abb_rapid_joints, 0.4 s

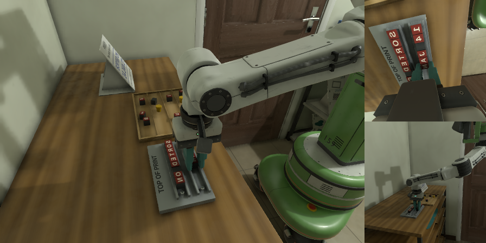R joints -75 73 102 73 -77 -74 84, 770 295 38, 0 0 -100, -100 -7 0, 19. Torso joints 533. Base. Camera 863 634 412, -15 -79 -59, -98 18 0
MoveAbsJ [-75.4,73.2,101.7,73.4,-76.9,-74.2,84.2], vmax, fine, tool0;
g_MoveTo 19.3;
Set_torso [532.6];
Set_base [0.0,0.0,0.0];

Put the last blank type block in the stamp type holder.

MoveAbsJ [-75.4,73.3,101.6,73.5,-77.0,-74.3,84.2], vmax, fine, tool0;
g_MoveTo 34.3;
Set_base [0.1,0.0,0.0];
